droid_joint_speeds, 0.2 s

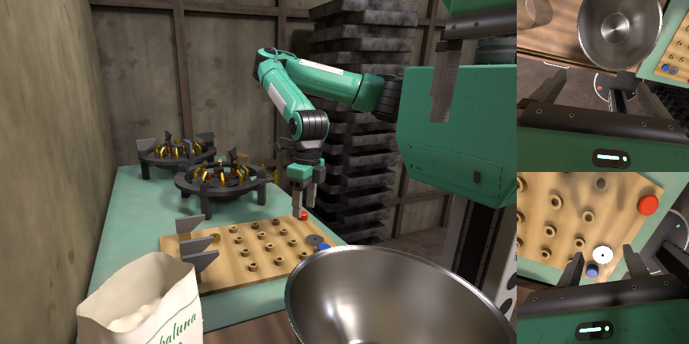R joints 110 37 -117 124 -85 69 143, 452 -135 94, 0 -1 -100, -86 -50 0, 62. L joints 137 51 -112 105 122 -98 50, 507 278 377, 0 0 -100, 0 -100 0, 110. Torso joints 572. Base. Camera 828 445 420, -38 -87 -32, -92 40 0

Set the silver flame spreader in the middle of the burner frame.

[-0.27, -0.42, -0.05, -0.07, -0.28, -0.18, 0.44, 0.44, 0.01, 0.00, 0.00, -0.01, 0.01, -0.01, 0.00, 0.00, -0.004, 0.000, 0.000, 0.00]
